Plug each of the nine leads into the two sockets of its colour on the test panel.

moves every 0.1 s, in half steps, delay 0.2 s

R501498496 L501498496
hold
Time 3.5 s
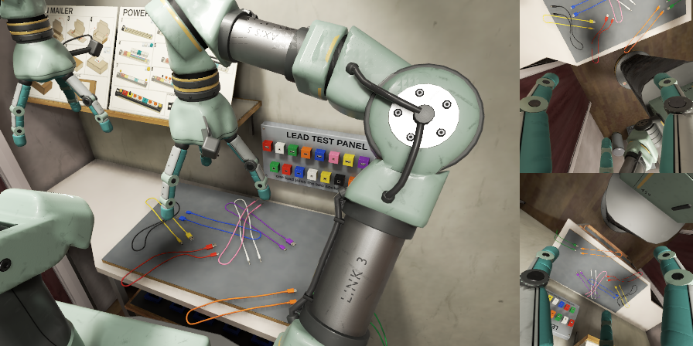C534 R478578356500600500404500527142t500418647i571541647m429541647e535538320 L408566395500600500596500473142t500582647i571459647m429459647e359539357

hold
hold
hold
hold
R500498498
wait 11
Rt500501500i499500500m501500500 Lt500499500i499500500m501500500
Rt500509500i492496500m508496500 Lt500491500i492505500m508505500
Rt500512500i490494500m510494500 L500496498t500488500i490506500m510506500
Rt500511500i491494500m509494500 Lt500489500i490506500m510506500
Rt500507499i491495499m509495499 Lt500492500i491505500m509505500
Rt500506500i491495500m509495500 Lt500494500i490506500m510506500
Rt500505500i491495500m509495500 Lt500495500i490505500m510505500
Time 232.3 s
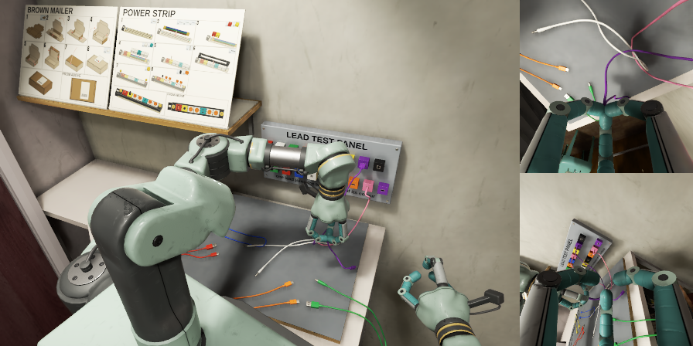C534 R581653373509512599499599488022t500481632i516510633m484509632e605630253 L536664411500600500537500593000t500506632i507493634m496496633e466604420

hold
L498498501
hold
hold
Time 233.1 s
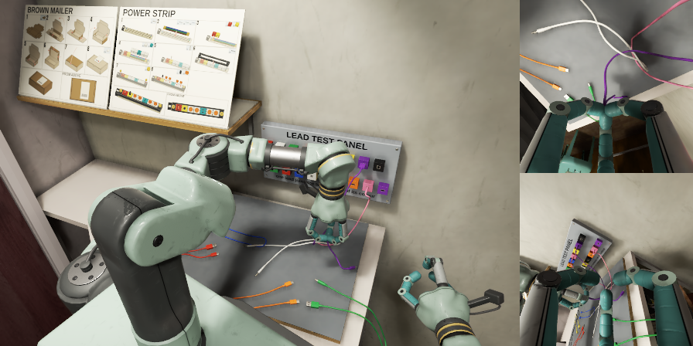C534 R581653373509512599499599488022t500481632i516510633m484509632e605630253 L536665411500600500537500593000t500506632i507493634m496496633e466604420

hold
hold
hold
L496498499
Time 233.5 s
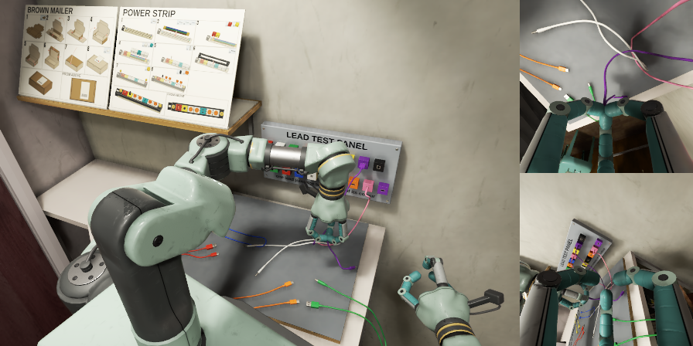C534 R581653373509512599499599488022t500481632i516510633m484509632e605630253 L536665411500600500537500593000t500506632i507493634m496496633e466604420

hold
hold
hold
hold
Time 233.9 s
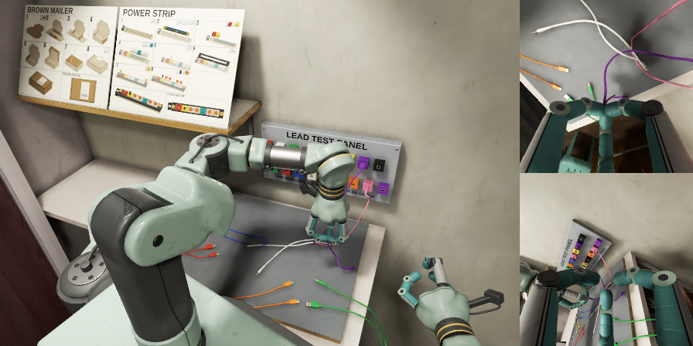C534 R581653373509512599499599488022t500481632i516510633m484509632e605630253 L536665411500600500537500593000t500506632i507493634m496496633e466604420

hold
hold
hold
hold
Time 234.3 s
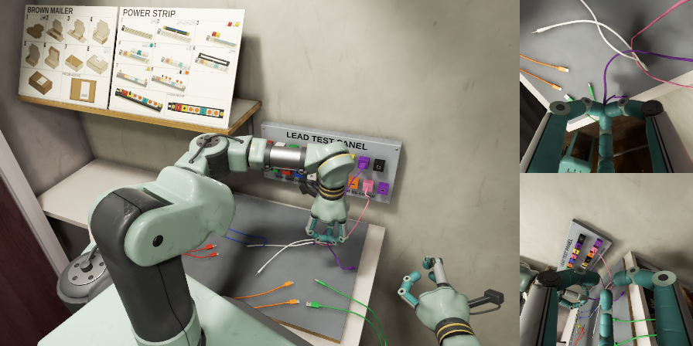C534 R581653373509512599499599488022t500481632i516510633m484509632e605630253 L536665411500600500537500593000t500506632i507493634m496496633e466604420

hold
hold
L489498495
L479498493
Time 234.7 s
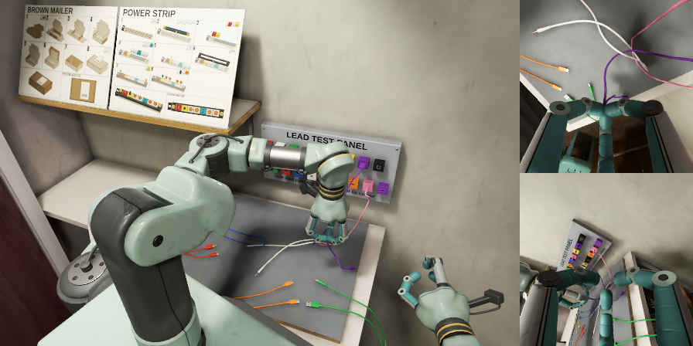C534 R581653373509512599499599488022t500481632i516510633m484509632e605630253 L536665411500600500537500593000t500506632i507493634m496496633e466604420

L460500487
L446502483
L436508485500496500500
L432514492500492500500
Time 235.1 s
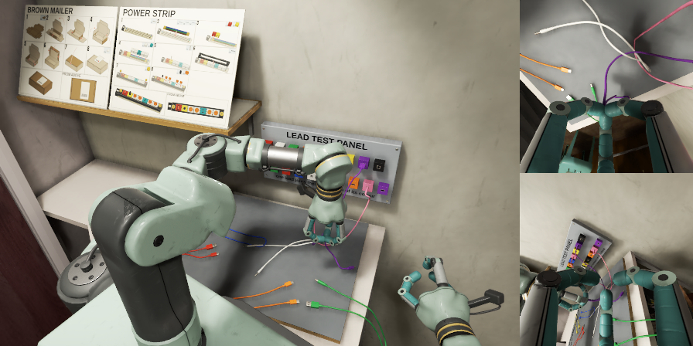C534 R581653373509512599499599488022t500481632i516510633m484509632e605630253 L534665410500600500537500593000t500506632i507493634m496496633e464604421

L435524506500484500500
L441534517500478500500
L445544524500474500500
L451552528500472502500
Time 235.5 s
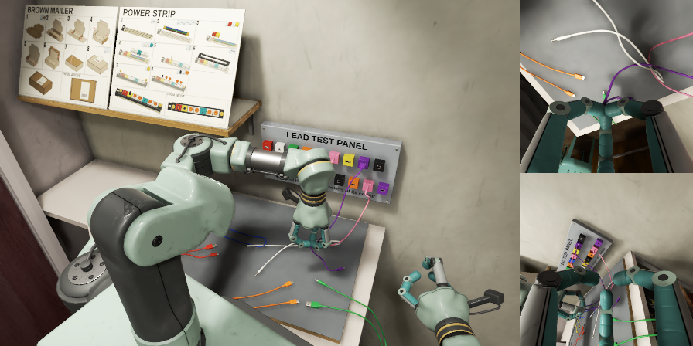C534 R581653373509512599499599488022t500481632i516510633m484509632e605630253 L524667409500600500534500594000t500506632i507493634m496496633e455606424

L456558529500472502500
L463562526500472500500
L468564523500474500500
L470564522500476500500
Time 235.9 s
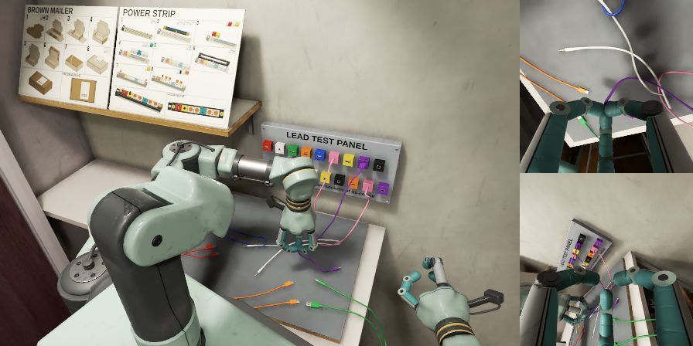C534 R581653373509512599499599488022t500481632i516510633m484509632e605630253 L516675413500600500519500598000t500506632i507493634m496496633e447611426

L478560517500480500500
L482554514500484500500
L488546509502490499500
L490540506502492499500
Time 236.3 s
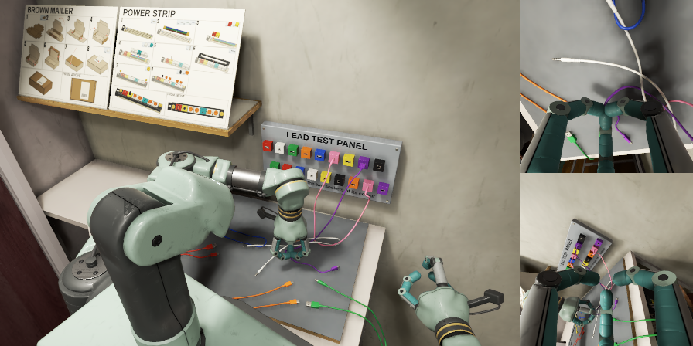C534 R581653373509512599499599488022t500481632i516510633m484509632e605630253 L512685417500600500506500600000t500506632i507493634m496496633e442618426

L493532503
L495522503500496500500i490509491
L498514501t500498497i494506494m504503495
Lt500506499i503501497m495498498
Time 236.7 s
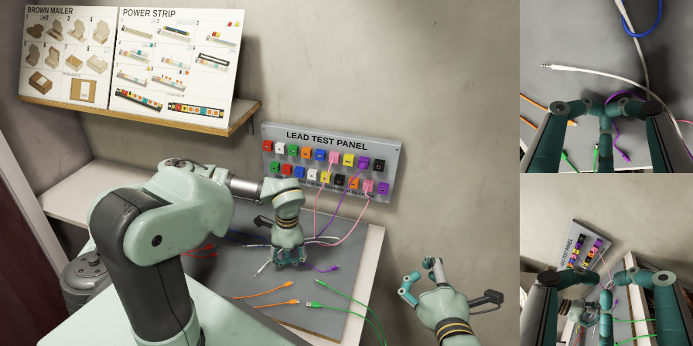C534 R581653373509512599499599488022t500481632i516510633m484509632e605630253 L510692418500600501500499600000t500506632i507493634m496496633e441623426

Lt500511501i509497499m489494500
Lt500511502i510496500m489494501
Lt500508501i509495501
Lt500503500m495497501
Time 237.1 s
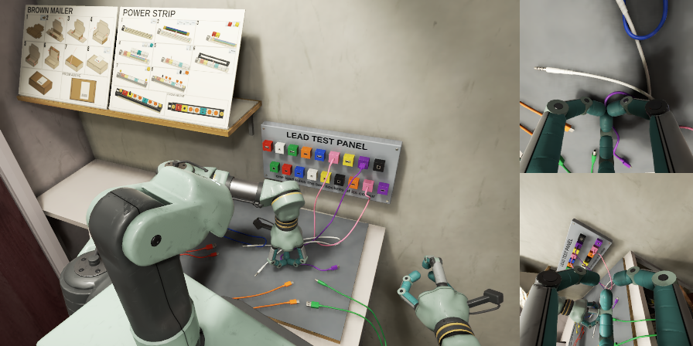C534 R581653373509512599499599488022t500481632i516510633m484509632e605631253 L510694419500600500499500600006t500512631i510494632m491495631e441624426

Li501499500m496497502
Li499501500m496498501
L500492498t500499500m497498501
L500486498
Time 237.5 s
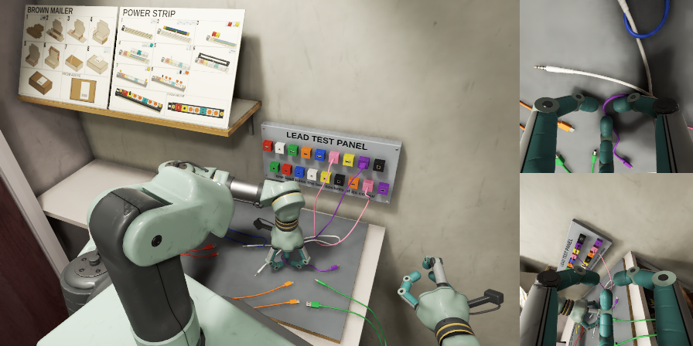C534 R581653373509512599499599488022t500481632i516510633m484509632e605630253 L510694419500600500500500600023t500520633i518490633m485491632e441624426

L501472496m498499501
L503460497m501501500
L512448493m502501500
L523438489
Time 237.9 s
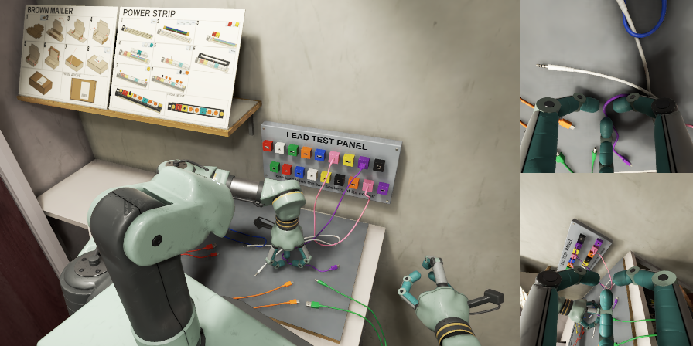C534 R581653373509512599499599488022t500481632i516510633m484509632e605630253 L510693418500600500500500600023t500519633i517491633m482489633e441623426

L533434483
L535436481
L530446484
L524460487
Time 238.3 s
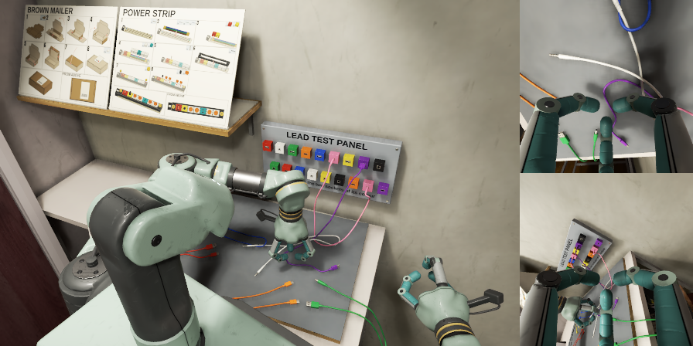C534 R581653373509512599499599488022t500481632i516510633m484509632e605630253 L512686417500600500500500600022t500519633i517491633m483490633e444618426

L512476493
hold
hold
hold
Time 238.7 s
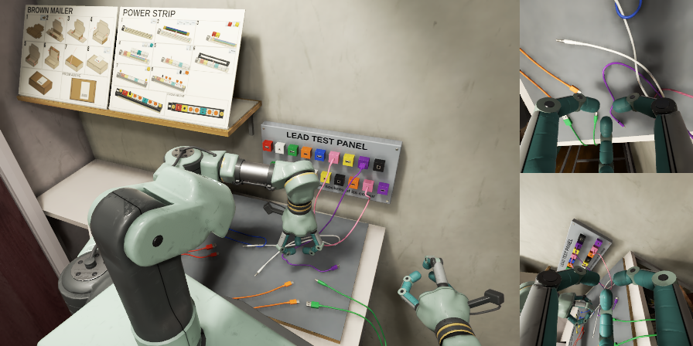C534 R581653373509512599499599488022t500481632i516510633m484509632e605630253 L518677415500600500500500600022t500519633i517491633m483490633e448614425

hold
R500492508500502500500 L503496497500510500500t500499499i498501499m502501499
R502486517500504500500 L512498494502522499500t500497498i495502497m505503497
R505478532500508500500 L525498489504542499500t500499499i498501499m502501499
R509472543500512500500 L538498486507560497500t500497499i496502498m504502498
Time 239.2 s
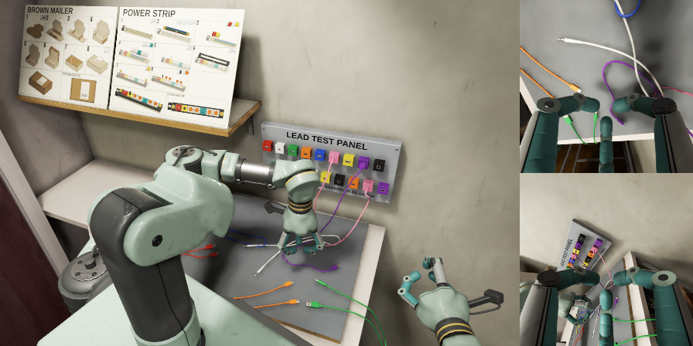C534 R581653373509512599499599488022t500481632i516510633m484509632e605630253 L518677415500600500500500600021t500519632i516491632m484490633e449614425

R509472543500512498500 L547498484507574497500t500500501i500500501m500500501
R506474536500510498500 L552498481507584497500t500498500i497502499m503502499
R503482521 L552502481507588496500t500501501i502499502m498499502
R500488510 L552506481507588496500t500501501
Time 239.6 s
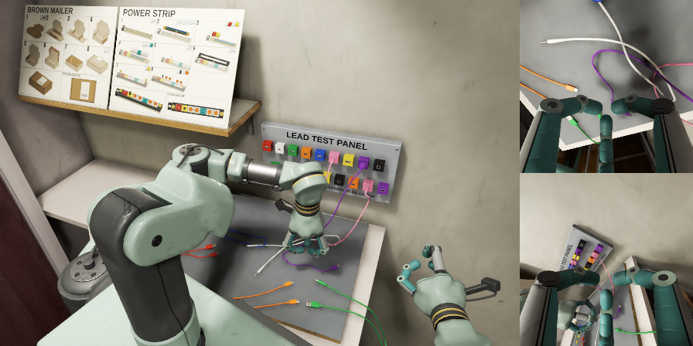C534 R582649379514512598498599488022t500481632i516510633m484509632e606630260 L524677413501600503528497596014t500516631i513493631m487493631e454612424

L550514481508588494500
L549518483506586493500
L549524483506582493500
L547524484504572493500
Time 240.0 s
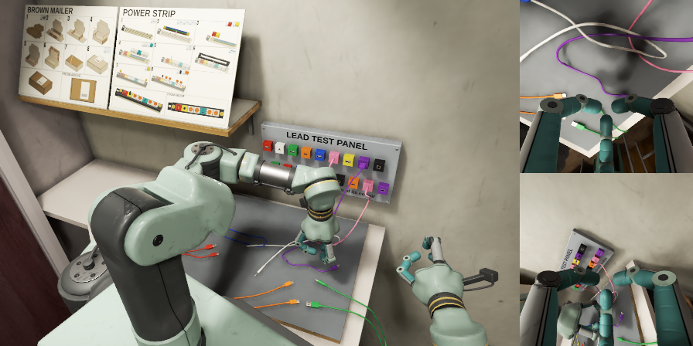C534 R583647382517512598498599488022t500481632i516510633m484509632e606630263 L532678410505600505569493572017t500517632i514492632m486492632e461610422

L540522487503554495500
L529516488501536496500
L518510494
L507504496500508498500
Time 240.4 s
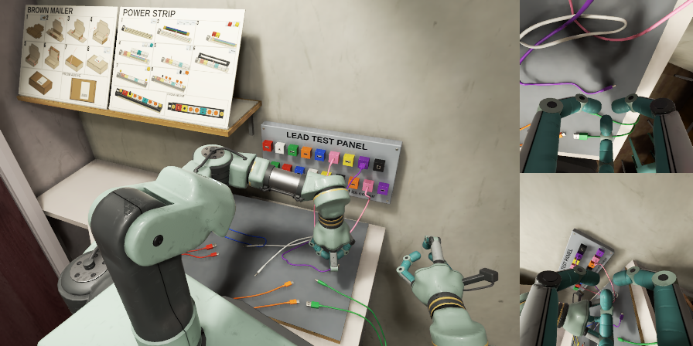C534 R583647382517512598498599488022t500481632i516510633m484509632e606630263 L540682408510599505592489538017t500517632i514492632m486492633e466612420

hold
hold
hold
L499508506
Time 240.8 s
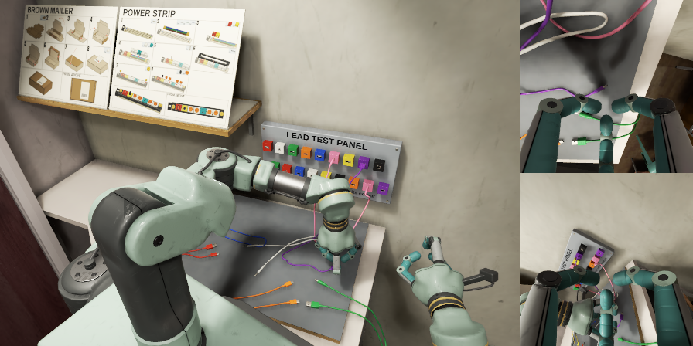C534 R583647382517512598498599488022t500481632i516510633m484509632e606630263 L543684407511599504595488530017t500517632i514492632m486492633e468613419

L501520513500502500500
L503538521498504500500
L504548526
L503550521499504498500
